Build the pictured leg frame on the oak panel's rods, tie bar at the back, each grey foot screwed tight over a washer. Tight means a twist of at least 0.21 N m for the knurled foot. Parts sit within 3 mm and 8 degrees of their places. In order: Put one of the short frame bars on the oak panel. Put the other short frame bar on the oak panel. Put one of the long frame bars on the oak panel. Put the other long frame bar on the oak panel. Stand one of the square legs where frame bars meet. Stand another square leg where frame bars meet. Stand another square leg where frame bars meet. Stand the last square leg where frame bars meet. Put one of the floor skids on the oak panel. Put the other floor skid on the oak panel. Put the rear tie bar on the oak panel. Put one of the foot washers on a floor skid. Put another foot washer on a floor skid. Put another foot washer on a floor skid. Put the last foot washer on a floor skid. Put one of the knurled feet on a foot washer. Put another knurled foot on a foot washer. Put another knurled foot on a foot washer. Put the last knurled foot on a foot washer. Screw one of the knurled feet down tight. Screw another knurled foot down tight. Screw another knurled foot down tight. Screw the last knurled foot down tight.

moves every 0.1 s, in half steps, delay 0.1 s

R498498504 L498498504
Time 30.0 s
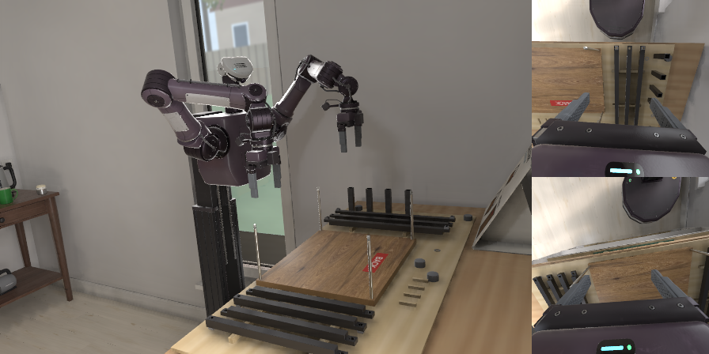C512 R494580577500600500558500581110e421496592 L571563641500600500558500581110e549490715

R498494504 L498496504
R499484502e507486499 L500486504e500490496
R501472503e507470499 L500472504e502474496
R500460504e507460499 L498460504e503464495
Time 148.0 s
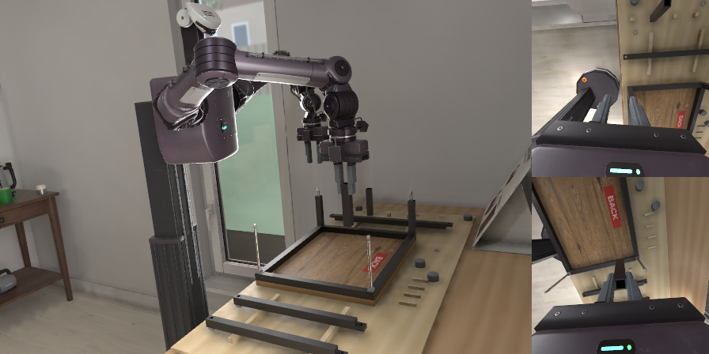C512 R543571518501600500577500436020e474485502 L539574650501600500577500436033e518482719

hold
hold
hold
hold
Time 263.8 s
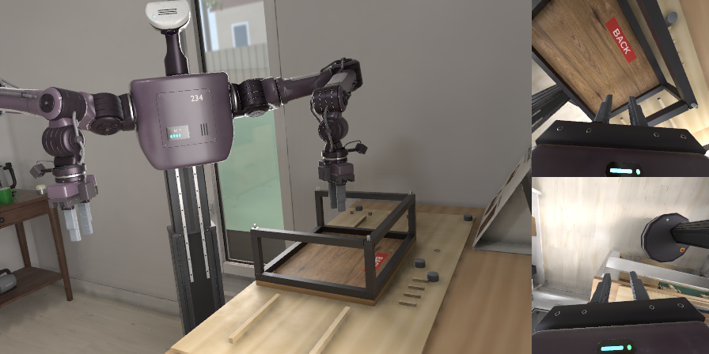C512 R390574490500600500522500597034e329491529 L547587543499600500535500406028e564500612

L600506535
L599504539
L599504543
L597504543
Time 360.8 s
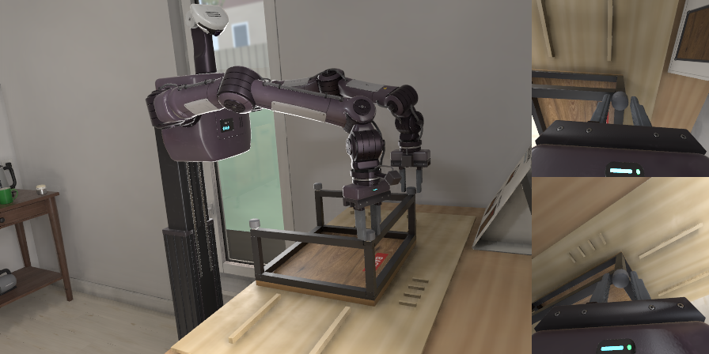C512 R553593501500600500430500429036e483501524 L607593590500600499593500464036e557506644

R496498505500396500500e509510509 L494496504500398500500e495504487
R495498502500398500500e509508509 L496498505500398500500
R495498502500398500500e510510511 L495500502500398500500e495510482
R497498503500398500500e509508509 L494500504499396502500e494502484
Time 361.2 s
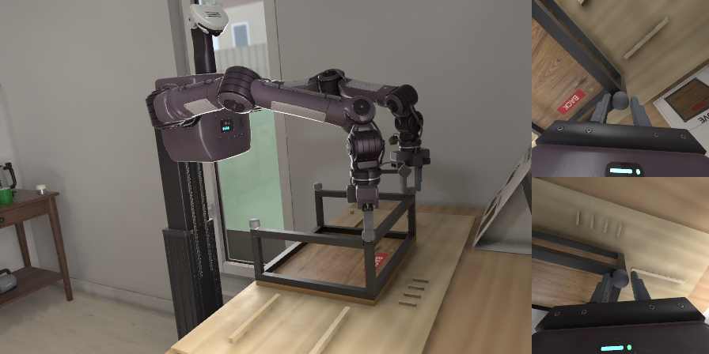C512 R553594501500600500501500400036e483501524 L607593591500600499592500540036e557506644

R495498502500398500500e511514510 L495496502500398500500
R495498502500398500500 L496498505500398500500e495508487
R494500504500406500500 L494500504500404500500
R494498504500442500500 L496498505500440500500
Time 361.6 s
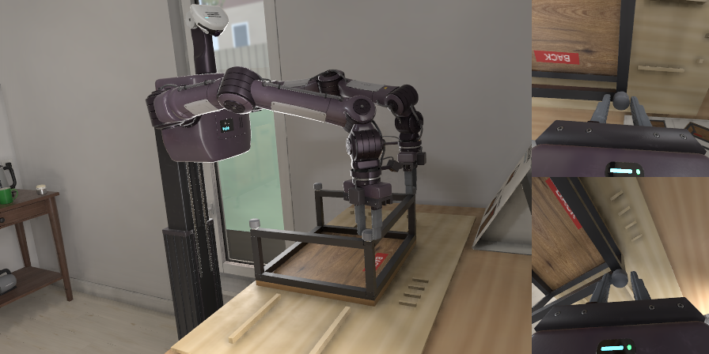C512 R553594501500600500571500429036e483500524 L607593591500600500537500593036e557507645

R495496502500480500500
hold
R495500502500500500489 L495498502500500500489
hold
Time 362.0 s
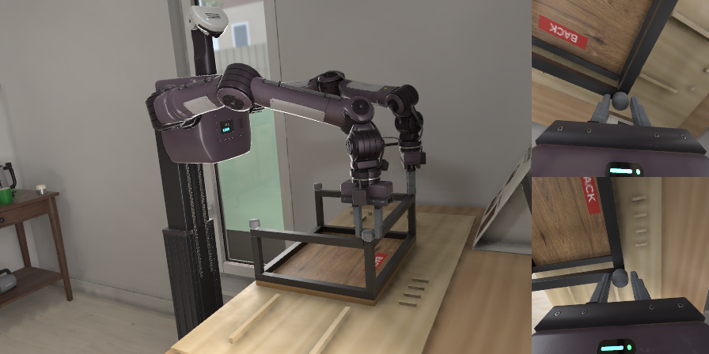C512 R553593501500600500582500443036e483499525 L607593591500600500520500598036e557507644

hold
hold
R497498503
hold
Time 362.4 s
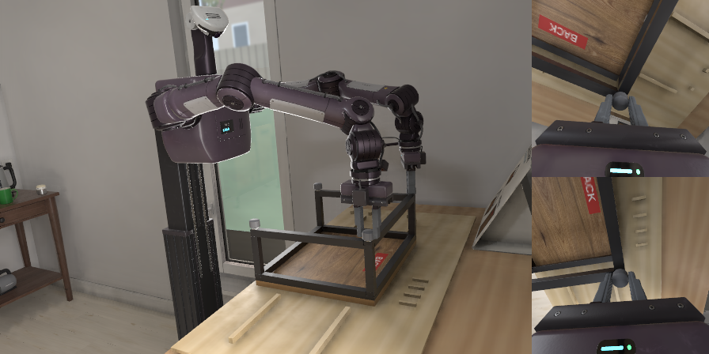C512 R553593501500600500582500443028e483500525 L607593591500600500520500598028e557507644

R497498503500508500500 L495500502500508500500
R497498503500544500500 L495500502500546500500
R497498503501582498500 L495500502498584499500
R497498503501600498500 L495498502498600499500e494482489
